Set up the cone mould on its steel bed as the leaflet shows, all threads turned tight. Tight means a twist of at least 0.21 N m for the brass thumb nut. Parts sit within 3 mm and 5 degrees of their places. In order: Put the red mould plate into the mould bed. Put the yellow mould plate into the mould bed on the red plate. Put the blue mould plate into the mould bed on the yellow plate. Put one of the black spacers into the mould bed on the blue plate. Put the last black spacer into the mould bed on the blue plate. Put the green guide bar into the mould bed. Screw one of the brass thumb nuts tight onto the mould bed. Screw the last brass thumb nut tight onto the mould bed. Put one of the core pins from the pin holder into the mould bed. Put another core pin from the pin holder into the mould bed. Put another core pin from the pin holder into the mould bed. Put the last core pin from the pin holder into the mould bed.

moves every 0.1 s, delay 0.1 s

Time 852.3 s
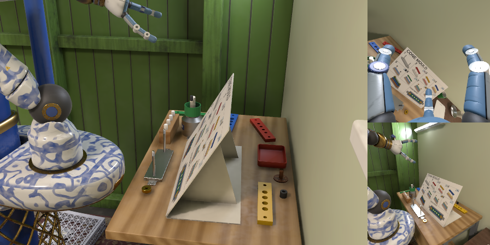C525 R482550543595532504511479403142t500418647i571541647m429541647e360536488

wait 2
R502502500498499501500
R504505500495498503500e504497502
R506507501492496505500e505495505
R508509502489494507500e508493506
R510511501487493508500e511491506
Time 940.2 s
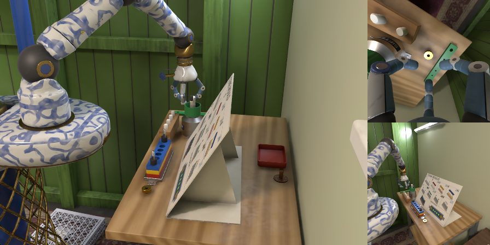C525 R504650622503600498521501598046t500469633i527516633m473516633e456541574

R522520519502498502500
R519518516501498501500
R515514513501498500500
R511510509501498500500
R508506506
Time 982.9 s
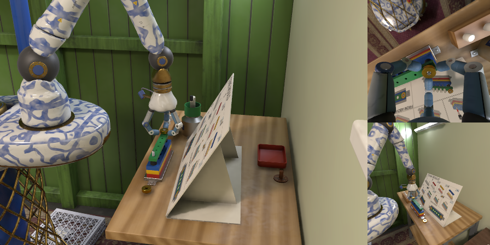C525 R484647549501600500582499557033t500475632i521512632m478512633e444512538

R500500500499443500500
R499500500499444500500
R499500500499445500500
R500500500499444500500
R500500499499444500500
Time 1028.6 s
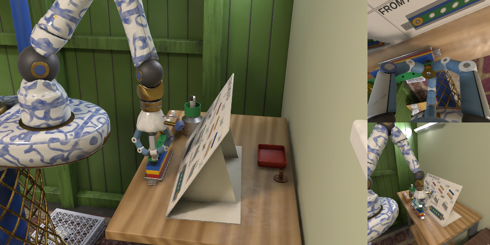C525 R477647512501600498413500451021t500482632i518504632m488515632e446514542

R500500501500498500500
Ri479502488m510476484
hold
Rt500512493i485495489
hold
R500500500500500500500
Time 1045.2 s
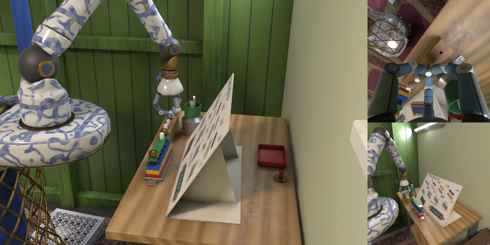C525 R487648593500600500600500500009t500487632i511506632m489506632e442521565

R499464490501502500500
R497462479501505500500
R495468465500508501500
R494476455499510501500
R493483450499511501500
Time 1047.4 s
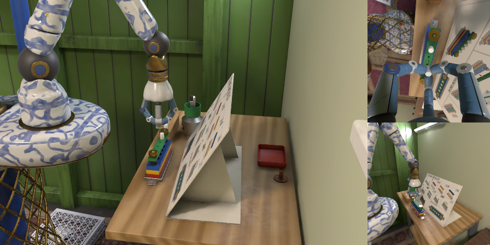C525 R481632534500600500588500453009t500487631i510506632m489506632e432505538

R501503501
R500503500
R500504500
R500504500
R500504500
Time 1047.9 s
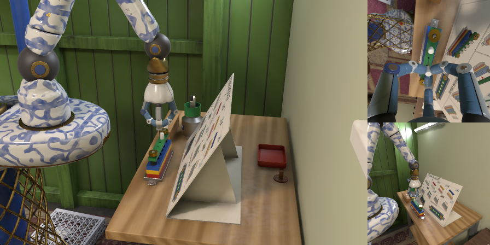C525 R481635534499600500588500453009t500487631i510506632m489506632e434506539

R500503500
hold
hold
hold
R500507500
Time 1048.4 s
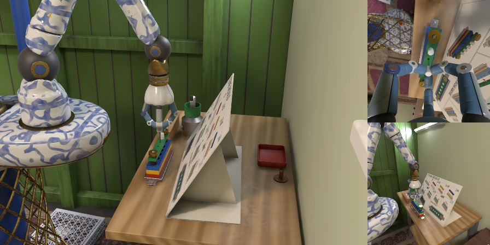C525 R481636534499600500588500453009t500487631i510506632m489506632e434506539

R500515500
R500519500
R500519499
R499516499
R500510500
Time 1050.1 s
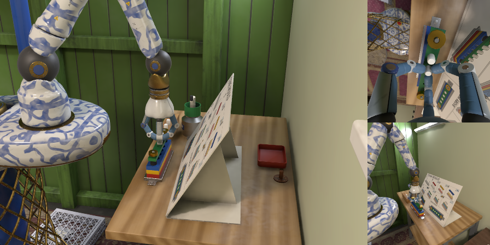C525 R481646534499600500588501453016t500483632i513508632m486507632e443511540

Rt500499501
Rt500499501i502501501m499501501
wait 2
R500494500m499501500
R500485501
R500479509500496496500t500497500i502501500m497502500
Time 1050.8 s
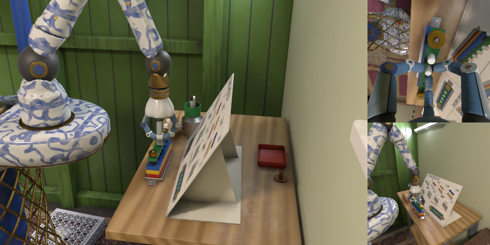C525 R481645534499600500588501453021t500481633i516510633m484509633e442511540

R501478523501491490500
R503483536502487486500i502501500m498501500
R504492544502483485500
R504500548502482488500
R504506548501482492500
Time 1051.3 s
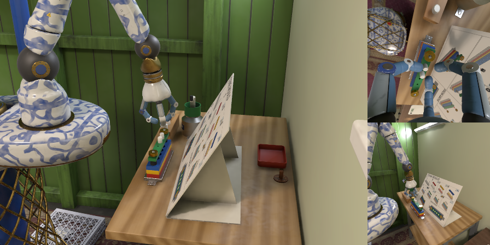C525 R483636550519598504595483473027t500479633i518511633m481511633e429505542

R505510548500481496500
R505514547499481500500
R505515544497483506500
R505515540494485513500
R504513532492488515500
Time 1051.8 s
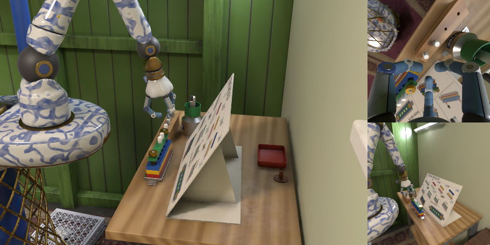C525 R485643575515599507599484506027t500479633i518511633m481511633e437512556

R502509521494491512500
R501505511497495507500
R500502504499498503500
R500500501
hold
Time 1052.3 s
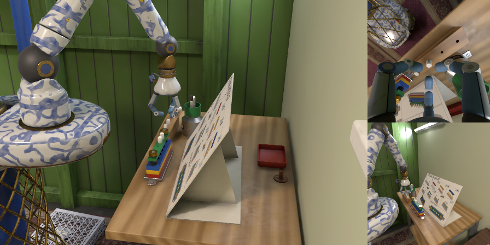C525 R485646583500600500598501518027t500479633i519511633m481511633e442518561

hold
hold
R500508499
R501516499t500503500i497498500m503498500
R501518499t500506500i495497500m504497500
R500513500m504497500
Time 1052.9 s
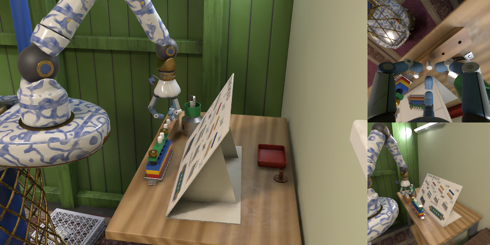C525 R485651583500600500598500518024t500480633i517510633m482510633e445521563

R499507500t500504500i495497500m505497500
R500502500t500504500i495497500m505498500
Rt500504500i495497500m505498500
Rt500504500i495497500m505497500
Rt500500499i497498498m502498498
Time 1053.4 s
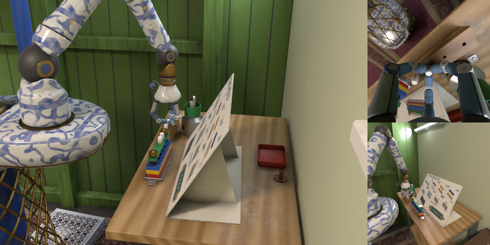C525 R485653583500600500598500518011t500487633i511507634m488507633e446522563

Rt500502497i495497495m505497495
R500501500500501500500t500504495i492496492m507496493
R500500500t500505496i493496494
Rt500504498i494497496m506497496
hold
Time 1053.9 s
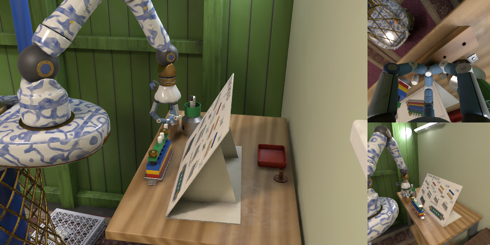C525 R485653583500600500599500517009t500487631i510505632m489506632e446522563

R500498500
R500490500
R500480500
R500472500t500503498m505498497
R499469498i496498498m504498498
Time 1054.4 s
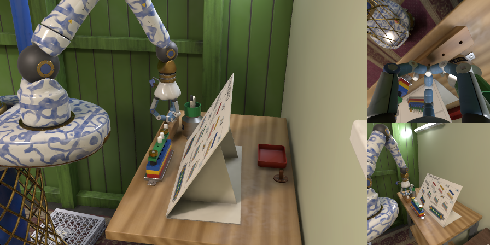C525 R485649583500600500599500517009t500487632i510506632m489506632e444519562

R498466491500503500500i495498497
R497464482500506500500m505497497
R496467469500510500500t500504498i494497496m506497496
R494474458499513501500
R493481452499515501500
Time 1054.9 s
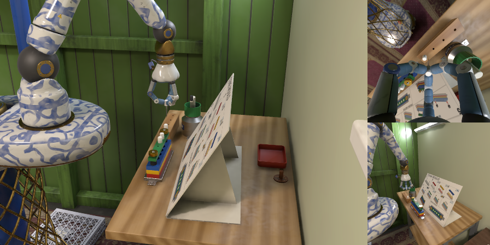C525 R484630573500600500600500506009t500487632i510506632m489506632e431507550

R492486450499515501500i493496495
R492489449499515501500
R493492449498515501500
R494497448498516501500
R494503450499517500500
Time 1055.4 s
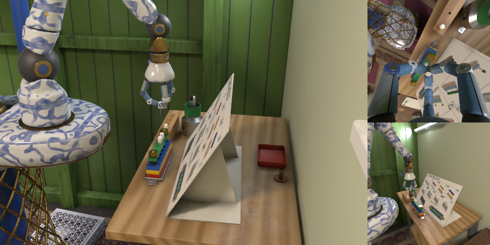C525 R480623546499600499598501478009t500487632i510506632m489506632e424502538

R497513457499516500500
R500521465500514499500
R502520478500511499500
R501514488500507499500
R500507495
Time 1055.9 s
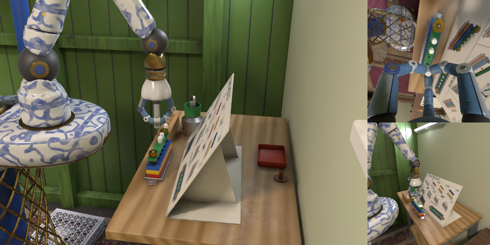C525 R480631528500600500589500454009t500487632i510506632m489506632e431504536

R500502499500501500500
hold
hold
hold
R501501500
R501502501
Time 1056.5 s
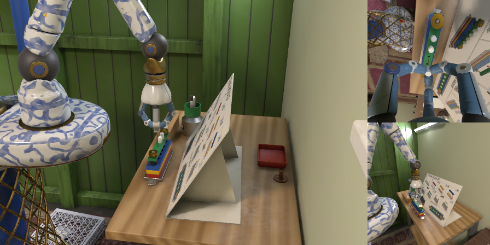C525 R480632527500600500588500453009t500487632i510506632m489506632e431505536

R501502501
R500502502499500501500
R500503501
R500504501e504503505
R500504500
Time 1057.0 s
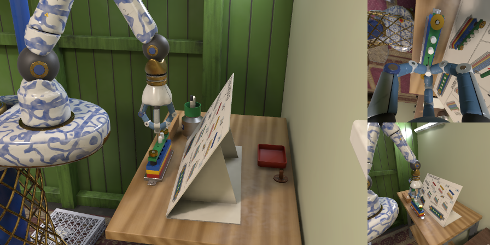C525 R480634528499600499588500453009t500487632i510506632m489506632e433506537

R500504500
R500503500
hold
hold
hold
R500508500m506496496
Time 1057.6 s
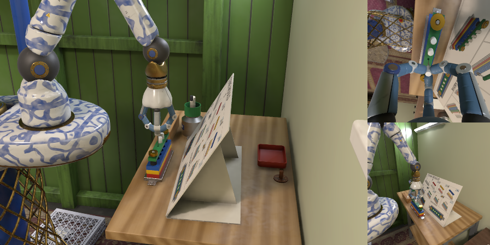C525 R480635528499600499588500453009t500487632i510506632m489506632e434506538

R500515500
R500519499
R500519499
R500515500
R500511500
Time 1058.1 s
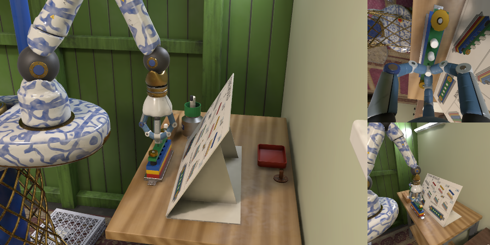C525 R480644528499600499588501453009t500487632i510506632m489506632e442511538

hold
hold
hold
R500500500
Rt500503498i495498497m504497497
Rt500501499i498499499m502499499
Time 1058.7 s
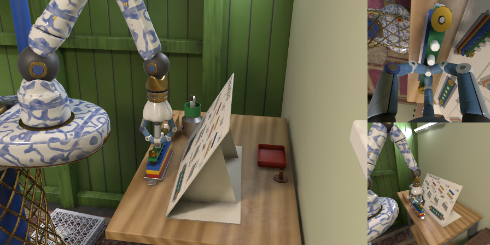C525 R480646528499600499588501453009t500487632i510506632m489506632e443511538

R500499500t500499500i501500500m499500500
Rt500499500i501501500m499501500
Rt500498500i502501500m498501500
Rt500498500m498501500
Rt500496500i503502500m497502500
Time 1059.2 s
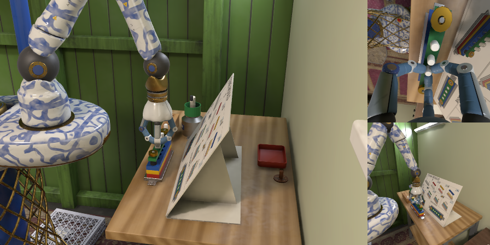C525 R480646528499600499588500453014t500484632i512507633m487507632e443511538

Rt500497500i504502500m497502500
Ri503502500
Rm499501500
Ri501501500
hold
R500497500
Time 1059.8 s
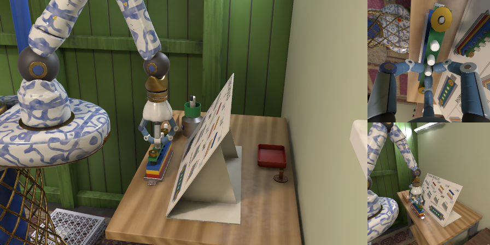C525 R480646528499600499588500453021t500481632i516509633m484509632e443511538

R500488501
R500479506500499499500t500497500i502501500m498502500
R501476521501498494500
R502479538501497489500i502501500
R503487549502496488500
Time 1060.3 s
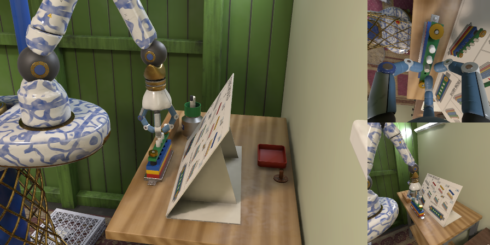C525 R481636536508600500589493455026t500478632i518510633m482511633e431505540

R503497553503495490500m499500500
R504505554503495494500
R504512553503495498500
R505518548500495505500
R505521541498496511500
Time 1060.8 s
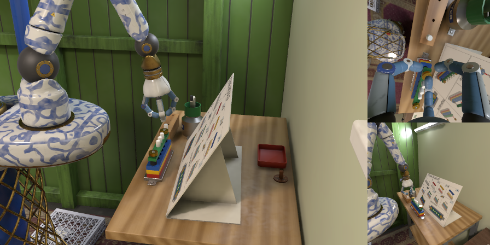C525 R483640564514599504592488463027t500478632i519511633m481511633e432508552

R504518530497497512500
R503512518497498510500
R501506508
hold
hold
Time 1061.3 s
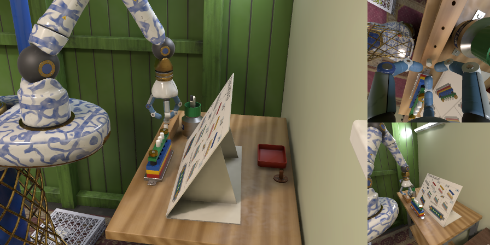C525 R483646573500600500594500466027t500478632i519511633m481511633e439516561

hold
hold
R500508500
R500517500t500503501i497499500m502499500
R501518500t500505501i495498500m504498500
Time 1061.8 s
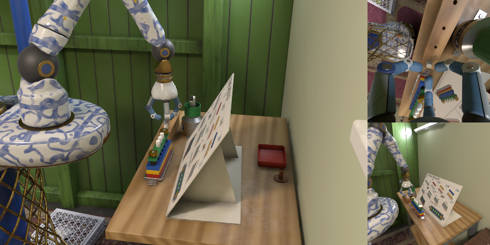C525 R483649573500600500594500466026t500479632i518510633m482510633e441517561

R500514500t500505500i496497500m504498500
R500508500t500505500i496497500m504498500
Rt500504500i496497500m504498500
Rt500504500i495498500m504498500
Rt500504500i495498500m504497500
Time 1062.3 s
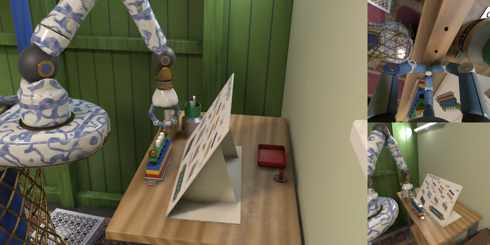C525 R484653573500600500594500466012t500486633i512507633m487507633e444520562

Rt500500499i499500499m501500499
Rt500501498i497498497m503498497
Rt500503497i494496495m506497495
Rt500505497i493496495m507496495
hold
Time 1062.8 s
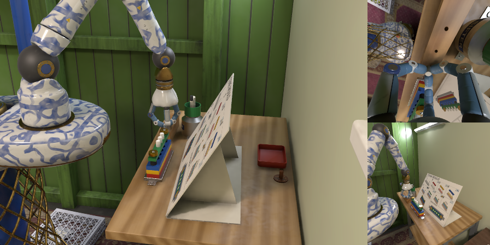C525 R484653573500600500594500466009t500487632i510505632m489506632e444520562

hold
R499488500
R499477500
R499470499
R500467497500499501500
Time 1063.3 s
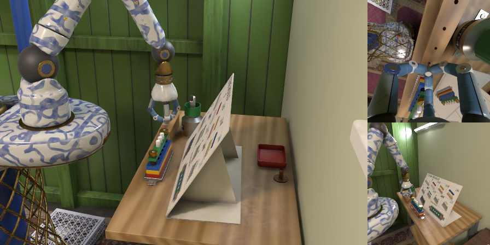C525 R483647573501600500594499466009t500487632i510506632m489506632e441517561

R498463487500498501500
R495462474500498501500
R492466462500497501500
R491472454499496502500
R491479449499496502500
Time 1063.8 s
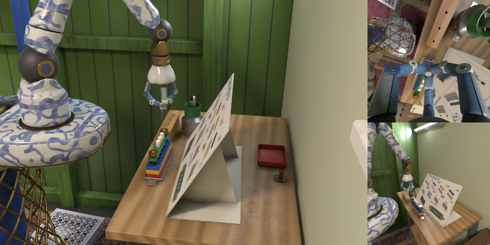C525 R481627558499600500596501471009t500487632i510506632m489506632e426505546

R492486446499496501500
R493493444499495501500
R494501445498495501500
R498511450499495500500e509502493
R501518457500496499500
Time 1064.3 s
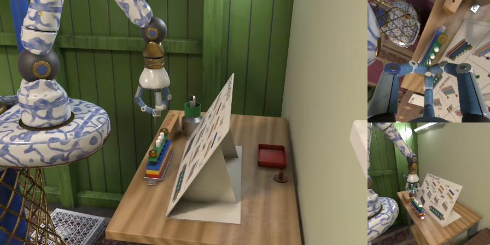C525 R478625530498600500598502479009t500487632i510506632m489506632e424502536

R503518471500497498500
R502514482
R501508492
hold
hold
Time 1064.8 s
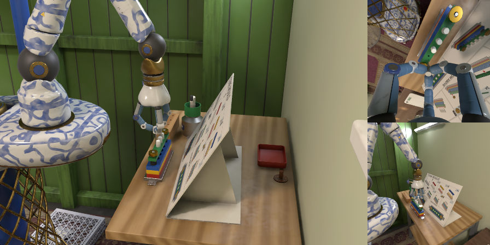C525 R479631521500600500598500482009t500487632i510506632m489506632e430504534

hold
hold
R500501501
R500502501
R500504501
R500504501
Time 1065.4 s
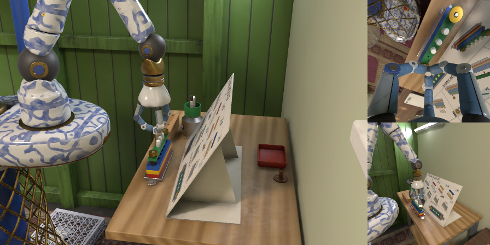C525 R479632521500600500598500482009t500487632i510506632m489506632e431505535

R500504500500499500500
R500504500
R500504500
R500504500
R500504500
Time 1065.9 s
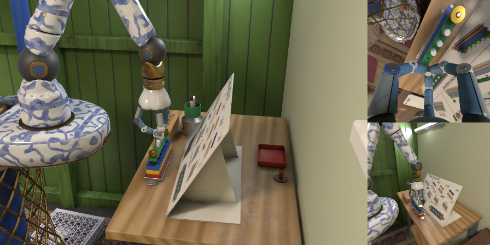C525 R479634521500600500599500483009t500487632i510506632m489506632e432505535

R500504500
R500503500
hold
hold
hold
R500507500
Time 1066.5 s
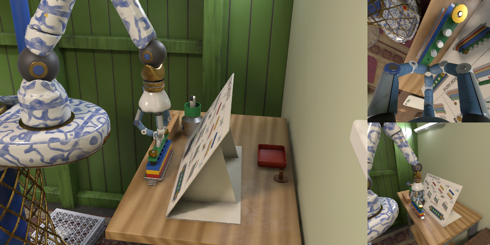C525 R479635521500600500599500483009t500487632i510506632m489506632e434506535

R500514500
R500518500
R500518500
R500515500
R500510500
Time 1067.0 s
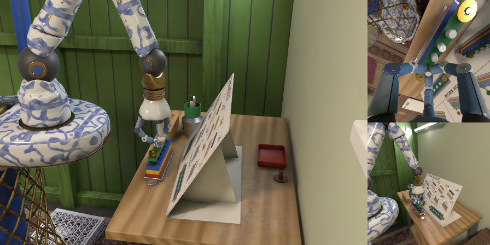C525 R479643522500600500598500483009t500487632i510506632m489506632e440509535

R500504500
R500501500
Ri494496496m505496497
hold
Rt500503498i495497496m504497497
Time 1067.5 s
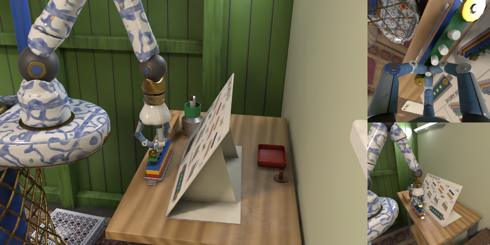C525 R479645522500600500598500483009t500487632i510506632m489506632e443511534

Rt500501499i498499499m502499499
Rt500499500i501500500m500501500
Rt500499500i501501500m499501500
Rt500498500i502501500m498501500
Rt500498500i502501500m498501500
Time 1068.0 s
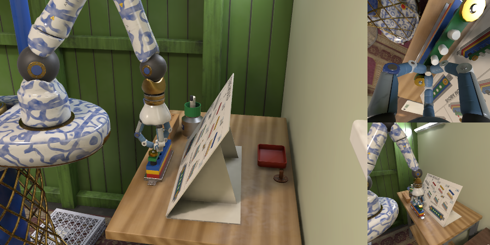C525 R479645522500600500599500483012t500485632i512506632m487507632e443511534

Rt500496500i503502500m497502500
Rt500498500
hold
hold
hold
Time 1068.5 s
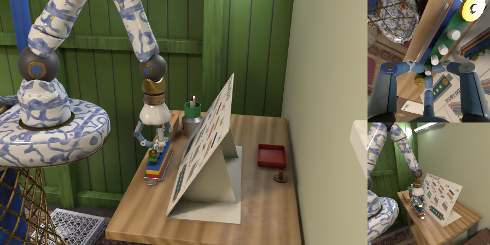C525 R479645522500600500599500483019t500482632i515508632m485509632e442511534

R500499500
R500498500
R500493500t500499500i501501500
R500487500t500498500i503502500m498501500
R499479500500500499500t500492500i507505500m493504500
R499473500499500497500t500489500i510506500m490505500
